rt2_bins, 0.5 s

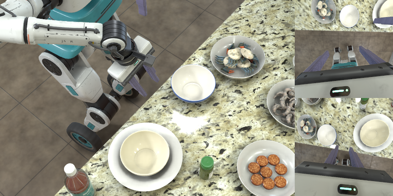R 470 -260 186, 20 21 -96, -19 -95 -24, 45. L 370 -42 309, 0 0 -100, 0 -100 0, 128. Camera 857 -807 1188, -31 43 -85, 86 51 -5

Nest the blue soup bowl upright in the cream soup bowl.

0 155 173 76 145 116 114 165 128 128 128 128 128 128 0
